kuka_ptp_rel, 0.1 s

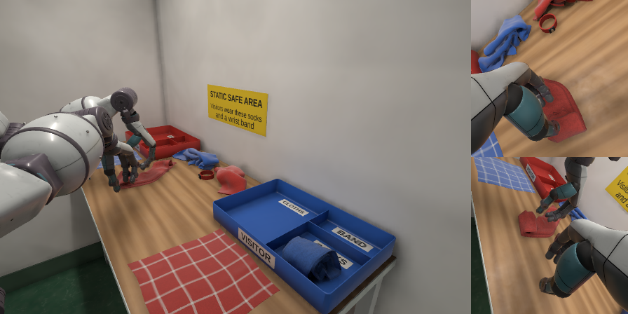R joints 41 46 -60 121 40 -60 20, 511 -54 96, 0 1 -100, 70 71 1, 42, tips 21 26 153, 30 89 155, 6 89 155. L joints 31 17 -25 100 23 -105 25, 599 125 80, -45 2 -89, -89 4 45, 42, tips 21 -27 153, 30 -89 155, 6 -89 154. Torso joints 570. Base. Camera 382 -884 477, 54 76 -36, 82 -57 1

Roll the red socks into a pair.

R: GRIP(42.5)
L: PTP_REL {A1 -1.34, A2 0.62, A3 0.08, A4 2.32, A5 -1.00, A6 1.64, A7 0.46}
L: GRIP(41.5)
